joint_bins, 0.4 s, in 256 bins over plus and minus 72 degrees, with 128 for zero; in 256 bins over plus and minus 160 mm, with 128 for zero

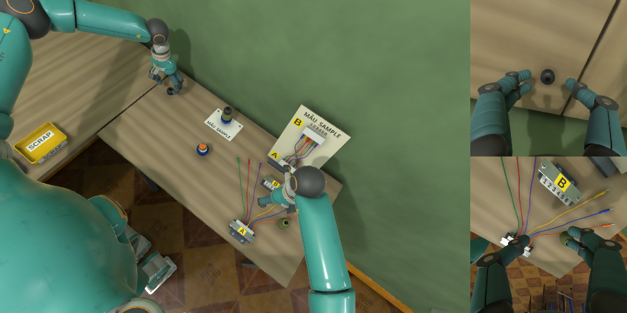R joints 84 79 -54 106 -88 92 -87, 491 -297 103, 0 2 -100, 69 -72 -1, 60, tips 0 -39 145, 12 38 147, -12 38 147. L joints 116 64 -108 76 -69 68 136, 594 295 50, 0 0 -100, -27 96 0, 54, tips 0 36 146, 12 -35 147, -12 -35 147. Torso joints 415. Camera 235 -237 794, 38 18 -91, 65 -75 12

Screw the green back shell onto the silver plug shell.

118 138 127 123 128 119 55 122 128 128 128 128 128 128 128 128 128 128 128 128 128 128 128 128 109 128 128 128 128 128 128 128 128 128 128
